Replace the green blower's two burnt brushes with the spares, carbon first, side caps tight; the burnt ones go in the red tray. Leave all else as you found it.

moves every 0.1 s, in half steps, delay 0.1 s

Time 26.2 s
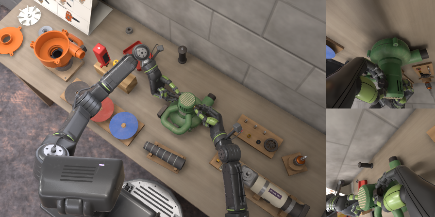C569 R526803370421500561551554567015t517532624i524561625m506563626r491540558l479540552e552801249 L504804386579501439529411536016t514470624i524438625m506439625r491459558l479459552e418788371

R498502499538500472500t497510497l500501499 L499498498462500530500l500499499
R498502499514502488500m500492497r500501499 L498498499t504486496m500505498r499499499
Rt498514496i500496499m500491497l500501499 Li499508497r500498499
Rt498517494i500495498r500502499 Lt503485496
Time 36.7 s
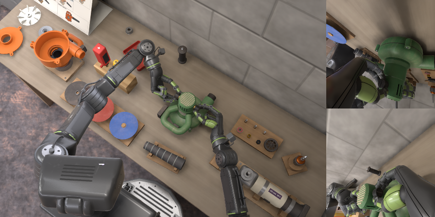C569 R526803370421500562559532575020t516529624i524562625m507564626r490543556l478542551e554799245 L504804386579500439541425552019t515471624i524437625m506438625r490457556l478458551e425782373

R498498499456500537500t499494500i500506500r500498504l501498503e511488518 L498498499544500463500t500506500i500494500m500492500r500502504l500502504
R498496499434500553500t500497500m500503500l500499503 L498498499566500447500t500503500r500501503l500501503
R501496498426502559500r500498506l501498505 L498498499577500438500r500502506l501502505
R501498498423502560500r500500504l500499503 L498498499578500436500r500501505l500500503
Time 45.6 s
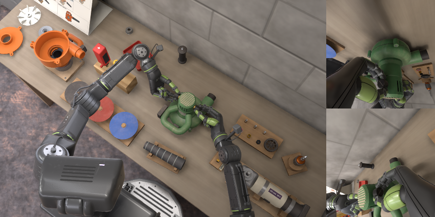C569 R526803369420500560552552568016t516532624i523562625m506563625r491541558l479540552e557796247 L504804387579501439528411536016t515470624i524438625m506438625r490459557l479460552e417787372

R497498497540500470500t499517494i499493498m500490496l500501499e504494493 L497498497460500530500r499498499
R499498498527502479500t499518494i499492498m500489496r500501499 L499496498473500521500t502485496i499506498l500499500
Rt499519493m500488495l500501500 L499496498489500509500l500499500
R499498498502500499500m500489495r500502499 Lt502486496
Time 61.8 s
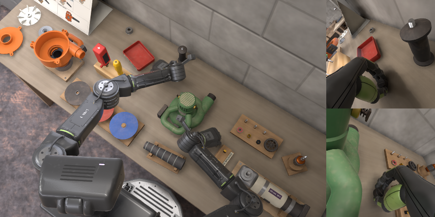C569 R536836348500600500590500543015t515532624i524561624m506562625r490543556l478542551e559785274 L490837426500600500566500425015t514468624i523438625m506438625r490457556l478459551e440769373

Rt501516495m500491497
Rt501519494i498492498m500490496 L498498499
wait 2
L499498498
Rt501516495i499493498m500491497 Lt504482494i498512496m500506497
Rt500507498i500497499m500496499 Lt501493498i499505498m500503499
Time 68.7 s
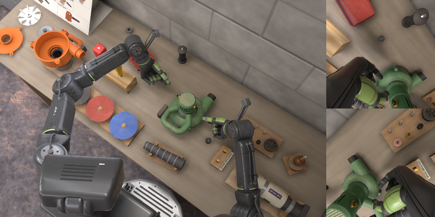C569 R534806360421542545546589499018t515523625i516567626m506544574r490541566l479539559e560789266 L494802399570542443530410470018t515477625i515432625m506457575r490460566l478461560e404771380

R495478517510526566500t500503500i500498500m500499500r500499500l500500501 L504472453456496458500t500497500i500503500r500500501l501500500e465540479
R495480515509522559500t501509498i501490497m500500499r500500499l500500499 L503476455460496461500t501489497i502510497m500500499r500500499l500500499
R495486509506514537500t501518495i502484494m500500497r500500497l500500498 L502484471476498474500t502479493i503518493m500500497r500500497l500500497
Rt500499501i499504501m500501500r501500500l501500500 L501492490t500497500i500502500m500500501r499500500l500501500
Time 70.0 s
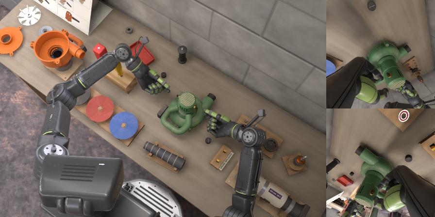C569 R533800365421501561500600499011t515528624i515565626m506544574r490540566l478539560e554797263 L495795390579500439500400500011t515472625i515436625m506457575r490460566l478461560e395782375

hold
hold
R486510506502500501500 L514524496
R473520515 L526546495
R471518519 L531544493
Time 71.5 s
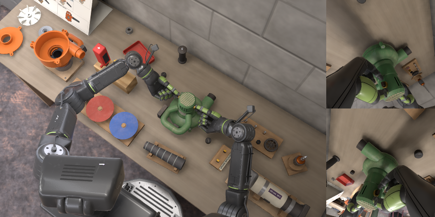C569 R525804370421500561500600500011t515528624i515565626m506544574r490540566l478539560e550800267 L504804386579500439500400500011t515472625i515436625m506457575r490460566l478461560e402786373

hold
R501498498
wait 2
Rt500506500i501494500 Lt500494500i500504501
hold
Rt500506500i501494500 Lt500494500i500505500
Rt500505500i500494500 Lt500495500i501507500
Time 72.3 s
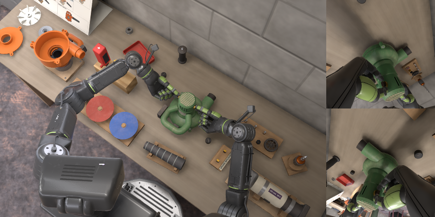C569 R525804370421500561500600500004t515533625i516560626m506544574r490540566l478539560e550799267 L504804386579500439500400500005t515467625i515439626m506457575r490460566l478461560e402786373

Rt500505500i500494500 Lt500495500i501507500
Rt500501499i500497499 Lt500495500i501507500
Rt500506498i501493497m500500499r500500499l501500499 Lt500496499i501506498m500500499
Rt501511496i502488495m500500497r500500497l501500497 Lt501490496i502510495m500500497r500500498l500500498
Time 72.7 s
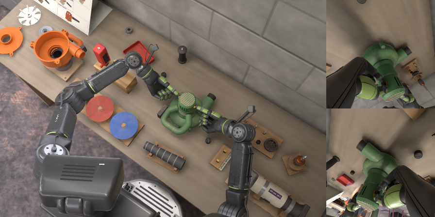C569 R525804370421500561500600500001t515534625i516557626m506544574r490540566l478539560e550799267 L504804387579500439500400500000t515465625i516442627m506457575r490460566l478461560e402786373

Rt502515495i503485494 Lt502485494i503515493r500500497l501500497
Rm500500497r500500497 Lm500500497
R501498496m500500497r500500497l501501497 L498496499t502485495i502515495m500500497r500500497l501499497
R504498495t501514495m500500497 L496498501m500500497r500500497
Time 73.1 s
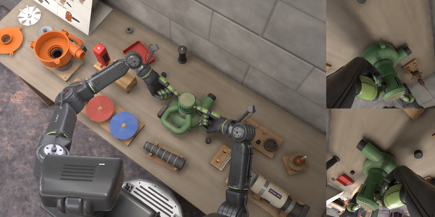C569 R525804370421500561500600500000t515536624i517556626m506544571r490540563l479539557e550800267 L504804386579500439500400500000t515464624i517443626m506457571r490460563l479461557e402786373

R509498490m500500497r500500497 L489498507i502516494m500500497l501500498
R517498484m500500497r500500497l500500498 L481498513m500500497r500500497l500500498
R523496478 L476496516
R526496476m500500497r500501497l500500498 L474498517m500500497r500499497l500500498
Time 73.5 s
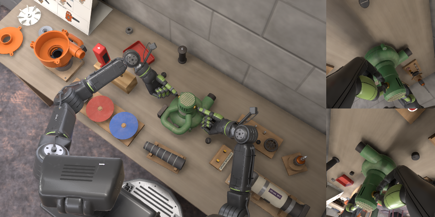C569 R528804368421500561500600500000t515536624i517557626m506544567r490540559l479540554e551799266 L501804389579500439500400500000t515464624i517443626m506456567r491460560l479460554e401786373

R527496487503498489500 L479492523510496503500
R528494504509494471500t502514496m500500497l500501499 L487480529524490503500m500500497l500499498
R531488528513492456500 L504462541536486505500m500499498r499499499
R533484556515490450500t503514496m500501498r500501499l500501499 L522448551540486506500
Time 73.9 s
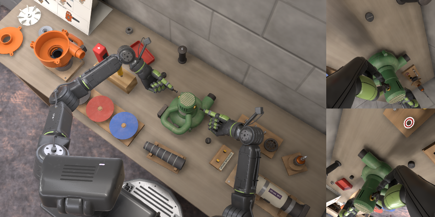C569 R534803367420509559514599505000t514536624i517556626m506544564r490541557l479540552e553797264 L498802395582508443502401488000t515464624i517443626m506456564r491459557l479460552e397783374

R533482583516490448500 L538434560540484506500
R534480602517490444500 L549426565540484506500m500499499r500499499l500499499
R534480608517490443500t503514495r499501499l500501500e492440588 L557422567543484504500
R530478607520490441500 L560420566544482505500
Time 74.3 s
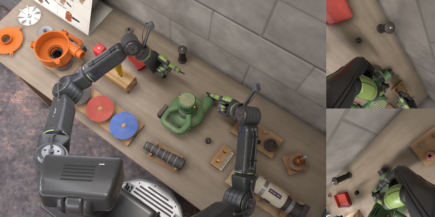C569 R542801386423533555550584519000t515536624i517556626m506545563r490542556l478541551e555788278 L507789409587527458509409460000t515464624i517443626m506455563r490458556l478459551e403774379

R526478602520490439500 L559420562546480506500
R521480590520490441500 L560422558550480507500
R516484563516494455500 L557428555557478507500
R506492529 L551436547562476508500t503485495r500499500e554454500
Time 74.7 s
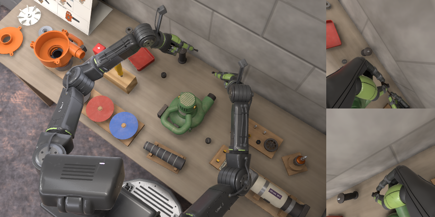C569 R548798407437554556577553535000t515536624i517557626m506545563r490543556l478542551e550777294 L520773425589542483521429433000t515464624i517443626m506455563r490458556l478458551e416762382

R501498504502500494500 L538452532550480507500e540464498
L519474512526490504500
hold
hold
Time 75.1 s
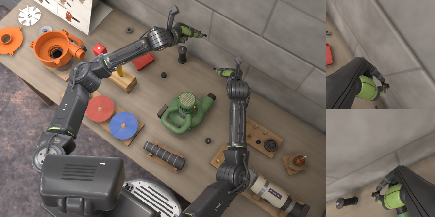C569 R548797409440557557580548536000t515536624i517557626m506545563r490543556l478542551e549775297 L526765432588548505531452418000t516464624i517443626m506455563r490457556l478458551e424755382

hold
L497500497501500498500
B500500501
B501503509
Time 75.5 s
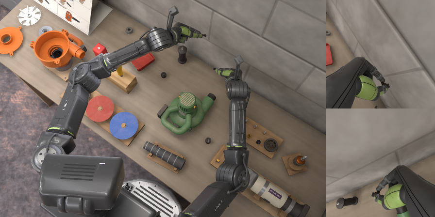C569 R548798410440557557580548536000t515536624i517557626m506545563r490543556l478542551e549775297 L526765432588547506531452418000t516464624i517443626m506455563r490457556l478458551e424755382

R499496498 B504508524
B506514541
B508519555
B509522564
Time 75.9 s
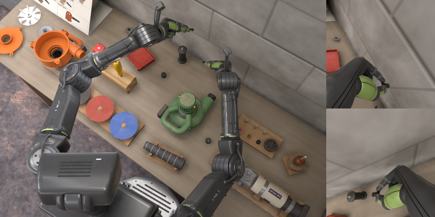C569 R534797421435556551576548543000t515536624i517557626m506545563r490543556l478542551e545775307 L510765441587547513538452421000t516464624i517443626m506455563r490457556l478458551e414755384

B510523568
B509523566
B508521561
Rt504514495 B507518551
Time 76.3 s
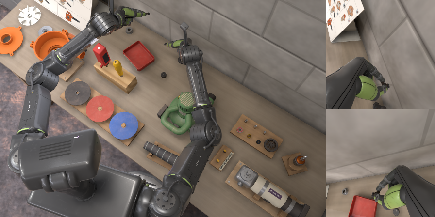C569 R494798445427557537566548557000t515536624i517556626m506545563r490543556l478542551e529775333 L467766459583547530553452430000t516464624i517443626m506455563r490457556l478458551e386755384

Lt504485495 B505512537
B503507520
hold
hold
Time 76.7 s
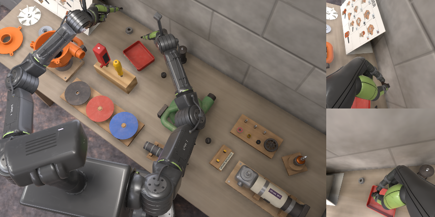C569 R474797452424557530561548563000t517536624i517557626m506545563r490543556l478542551e517775348 L445765464580547538559451436000t517464624i517444626m506455563r490457556l478458551e369755381

hold
L498498499
hold
hold
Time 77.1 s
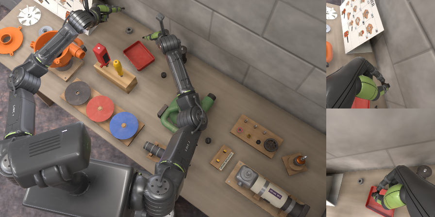C569 R475797452423557531561548563000t517536624i517557626m506545563r490543556l478542551e517775347 L446765464580547538559452435000t518464624i517444626m506455563r490457556l478458551e369755381

hold
hold
hold
R475528499507492483500 Lt501485495
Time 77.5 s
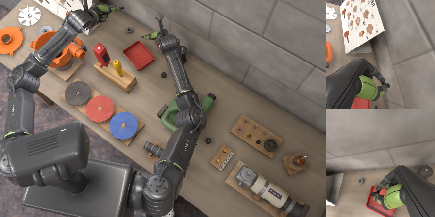C569 R475797452423557530561548563000t517536624i517557626m506545563r490543556l478542551e517775348 L446765464580547538559452435000t518464624i517444626m506455563r490457556l478458551e369755381

R448562501514484467500t501514495
R427586501519482458500
R427592501521482456500
R440588497521482458500
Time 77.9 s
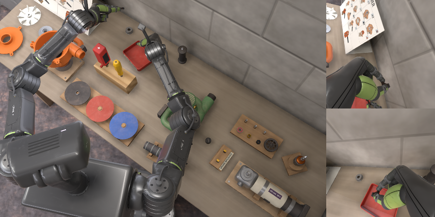C569 R464812453436570530562526574000t516536624i517557626m506545563r490543556l478542551e511779348 L446765464580547538559452435000t517464624i517444626m506455563r490457556l478458551e369755381

R461580497517486463500
R482566497511492478500
R495552496
R504530495
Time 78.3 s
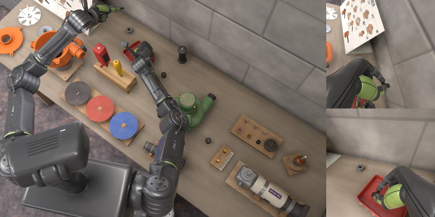C569 R457829453449580533558504581000t516536624i517557626m506545563r490543556l478542551e502784347 L446765464580547538559452435000t517464624i517444626m506455563r490457556l478458551e369755381

Re497496503
hold
hold
hold
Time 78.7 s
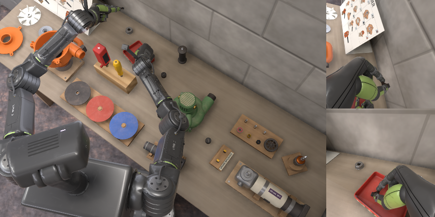C569 R457831453449579533559504581000t516536624i517556626m506545563r490543556l478542551e501785347 L446765464580547538559452435000t517464624i517444626m506455563r490457556l478458551e369755381

hold
R500500500t501507498i501493498
R500502500t501500500i500499500
R499502498t500498500i500502500
R501500496501502498500t500496500i500504500
